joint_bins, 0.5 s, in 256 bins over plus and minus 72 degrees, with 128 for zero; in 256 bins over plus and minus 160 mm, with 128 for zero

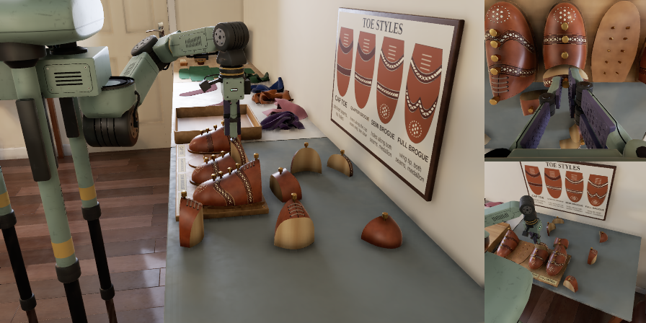R joints -80 106 62 130 59 100 123, 532 55 960, 0 1 -100, 0 100 1, 9. Torso joints 594. Base. Camera 405 -995 1312, 13 91 -39, 99 -15 -1

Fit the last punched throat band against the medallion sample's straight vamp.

128 126 132 131 131 126 127 0 128 128 128 128
